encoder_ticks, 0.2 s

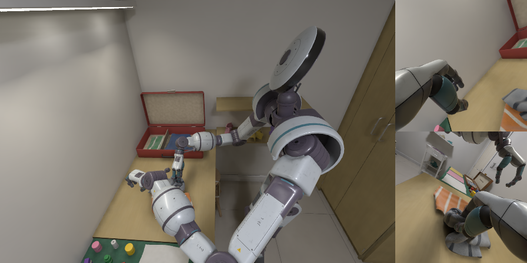R joints 22 29 -20 98 75 -73 -58, 579 -121 72, 5 23 -97, 21 95 24, 1, tips 28 50 153, 28 73 157, 6 70 152. L joints 56 43 -59 104 33 -48 36, 753 94 248, 31 -15 -94, -85 40 -34, 37, tips 21 -29 153, 30 -87 155, 6 -87 154. Torso joints 569. Base. Camera 326 744 1056, 9 -82 -56, -100 -8 -6
2301,2376,1820,3159,2898,1222,1387,1,28,50,153,28,73,157,6,70,152,2688,2539,1379,3237,2421,1507,2459,37,21,-29,153,30,-87,155,6,-87,154,569,0,0,2048

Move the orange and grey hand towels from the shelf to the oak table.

2301,2376,1820,3159,2898,1222,1387,38,21,26,153,30,91,155,6,88,154,2688,2539,1379,3237,2421,1507,2459,37,21,-29,153,30,-87,154,6,-86,155,569,0,0,2048
